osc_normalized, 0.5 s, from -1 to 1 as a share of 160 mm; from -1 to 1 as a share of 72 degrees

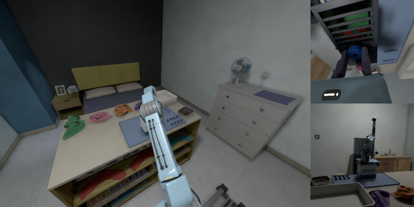R 700 -221 195, 0 0 -100, 100 0 0, 32. Base. Camera 18 139 729, 74 -44 -50, -51 -86 0

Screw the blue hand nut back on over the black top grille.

[-0.054, -0.083, -0.001, 0.003, -0.003, -0.809, 0.96, 0.000, 0.000, 0.000]
